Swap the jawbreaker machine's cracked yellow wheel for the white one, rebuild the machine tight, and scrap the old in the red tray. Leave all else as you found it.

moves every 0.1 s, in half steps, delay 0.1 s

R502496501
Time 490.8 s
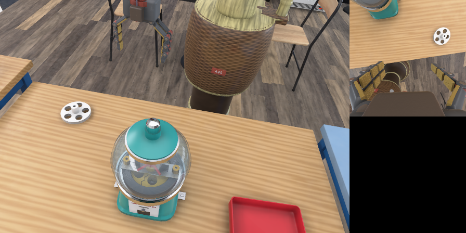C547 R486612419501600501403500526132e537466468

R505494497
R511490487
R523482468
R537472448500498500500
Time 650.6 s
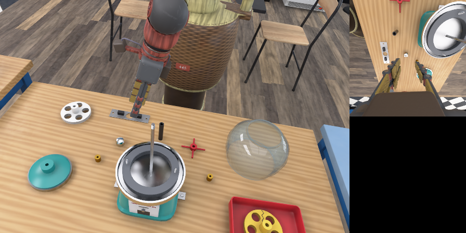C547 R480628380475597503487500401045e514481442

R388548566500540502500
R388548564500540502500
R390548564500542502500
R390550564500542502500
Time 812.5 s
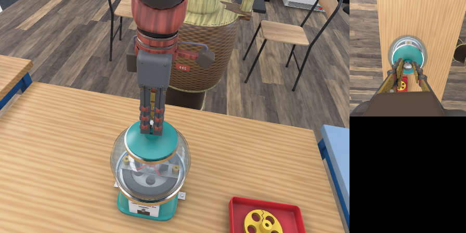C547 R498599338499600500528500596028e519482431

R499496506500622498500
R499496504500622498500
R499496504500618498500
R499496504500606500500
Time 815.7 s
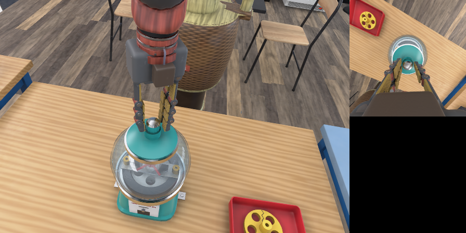C547 R498599339500600500411500454038e518483431

R499496502500386500500
R499496502500386502500
R499496502500386502500
R499498502500386500500
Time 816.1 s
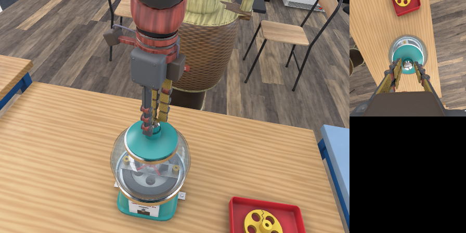C547 R498599338500600500474500403038e518483431

R499496504500386500500
R499496504500390500482
R500496502500402500500
R500498502500420500500
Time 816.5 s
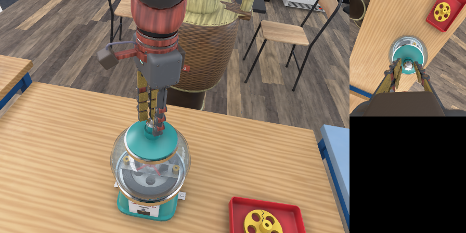C547 R498599339500600501559501419038e518483431

R499496502498454500500
R499496504498488500500
R499496504500528500500
R497496505500562498500
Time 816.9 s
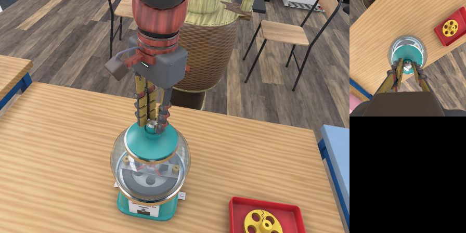C547 R499599338500600500572500431029e519483431

R497496505500590498500
R497496505500606500500
R497496505502614500500
R497496505501616498500
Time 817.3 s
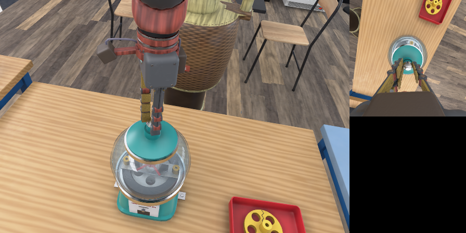C547 R499599338500600500504500400028e519483431

R498496507500616498490
R498496507500616500500
R498496507502616500500
R498496507500616498500
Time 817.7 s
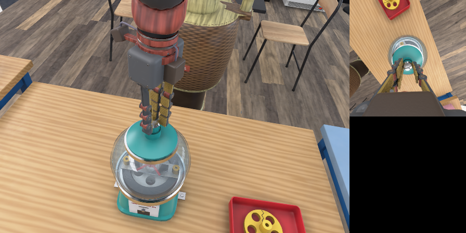C547 R499599338500600500429500430028e519483431

R498496507500616498500
R498496507501616498500
R498496507501616498500
R498496507501616498500
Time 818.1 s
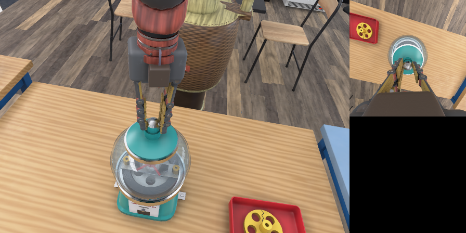C547 R498599338499600500400499505028e519482431

R498496507500616498500
R498496507500616498500
R499496506499616496500
R499496506499616496500
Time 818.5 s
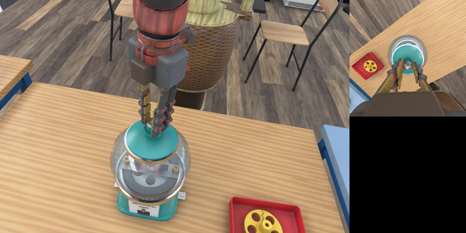C547 R498599338499600500436499577028e519483431

R499496506499616496500
R499496506500616498500
R499496506498616499500
R499496506498616499500
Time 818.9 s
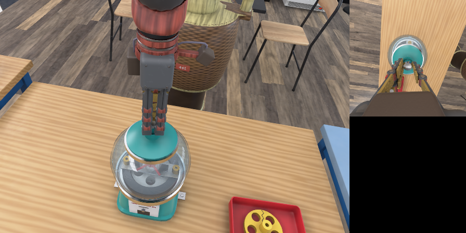C547 R498599338500600501514499599028e519483431

R499496506498616499500
R499496504498616499500
R499496504498616500500
R499496504500614500500
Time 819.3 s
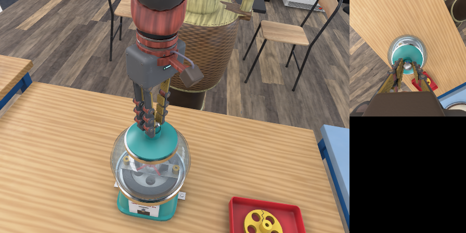C547 R499599338500600500582500557028e518483431

R497496505500600500500
R497496505500580500510
R497496505500548500500
R497496505500520500500
